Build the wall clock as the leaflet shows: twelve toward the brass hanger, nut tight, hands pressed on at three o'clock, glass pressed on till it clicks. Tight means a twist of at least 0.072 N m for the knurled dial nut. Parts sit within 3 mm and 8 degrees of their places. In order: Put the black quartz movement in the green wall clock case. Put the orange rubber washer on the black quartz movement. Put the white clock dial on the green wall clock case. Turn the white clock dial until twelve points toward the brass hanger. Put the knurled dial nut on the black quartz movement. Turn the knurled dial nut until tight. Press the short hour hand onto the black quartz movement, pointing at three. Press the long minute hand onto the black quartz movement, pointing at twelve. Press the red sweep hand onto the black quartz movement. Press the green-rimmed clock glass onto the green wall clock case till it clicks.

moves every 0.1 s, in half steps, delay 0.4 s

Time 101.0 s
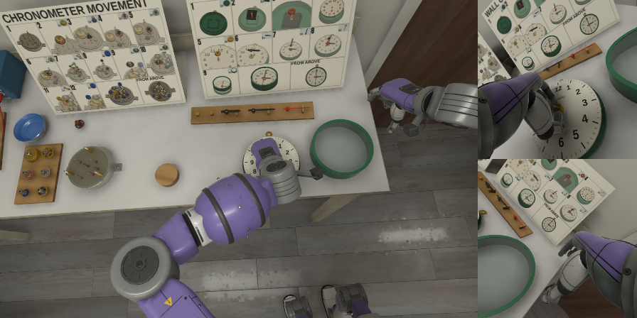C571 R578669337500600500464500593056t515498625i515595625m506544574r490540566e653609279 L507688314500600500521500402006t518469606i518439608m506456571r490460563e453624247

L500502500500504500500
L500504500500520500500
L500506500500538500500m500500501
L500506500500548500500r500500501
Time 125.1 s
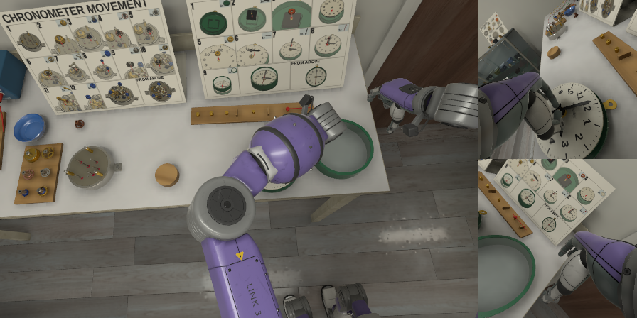C571 R578669337500600500464500593056t515498625i515595625m506544574r490540566e653609279 L508685312501600500596499527002t518467607i519445609m507455563r490457556e485612269

Lt500509501i499490499m500501505r500501505
Lt500505500m500502507r500502507
Lt500501499m500502508r500502508
Lt500498499i500499500m500500506
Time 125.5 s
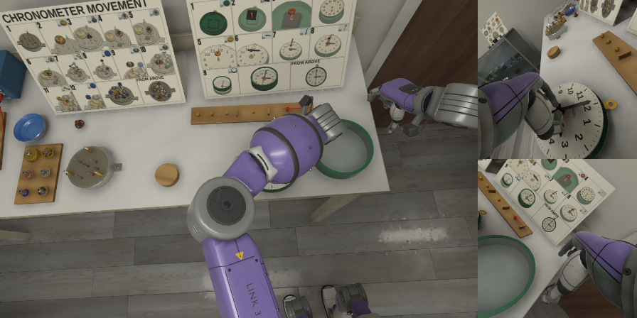C571 R578669337500600500464500593056t515498625i515595625m506544574r490540566e653609279 L508685312501600500596499527005t518469607i519442608m507455563r490458556e485612268

Lm500499504r500500503
L500498500500502500500
L502478505500508500500r500500501
L505454513500516500500r500500501
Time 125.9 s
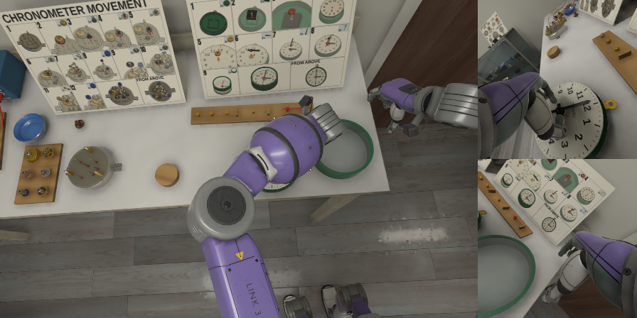C571 R578669337500600500464500593056t515498625i515595625m506544574r490540566e653609279 L508685312501600500596499527015t518475607i518433608m507457570r490460562e485612268

L512444527500532500500m500500501
L520444542500550500500
L524452553502558501500e513460500
L526462558502560501500
